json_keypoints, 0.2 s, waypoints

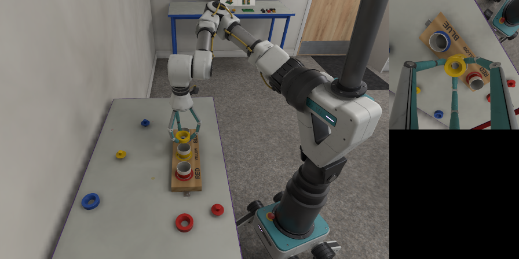R 458 -278 111, 0 -1 -100, 0 100 -1, 50, tips 0 -29 198, 29 18 199, -27 18 199. Base. Camera 667 403 745, -27 -71 -65, -94 35 0
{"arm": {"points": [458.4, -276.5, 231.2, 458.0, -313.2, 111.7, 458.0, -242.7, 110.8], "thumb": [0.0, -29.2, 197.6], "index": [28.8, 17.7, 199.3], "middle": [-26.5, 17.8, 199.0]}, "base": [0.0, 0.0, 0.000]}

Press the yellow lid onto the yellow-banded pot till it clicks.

{"arm": {"points": [461.8, -254.7, 220.5, 461.8, -282.5, 100.5, 461.7, -226.7, 100.5], "thumb": [0.0, 14.1, 180.2], "index": [-27.0, -18.6, 169.2], "middle": [27.7, -16.0, 169.2]}, "base": [0.0, -0.4, 0.000]}
